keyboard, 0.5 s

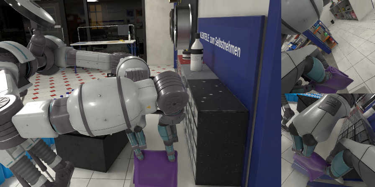R 82 415 640, 11 98 -15, 10 14 99, 0, tips 23 42 154, 28 66 156, 9 56 78. L -17 414 649, 17 97 -14, 9 13 99, 0, tips 21 -47 153, 24 -72 155, 9 -55 79. Camera 1422, -1 31 95, 100 5 0

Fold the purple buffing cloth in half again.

R> a2 f76 s14 k5 L> a1 f76 s14 k5
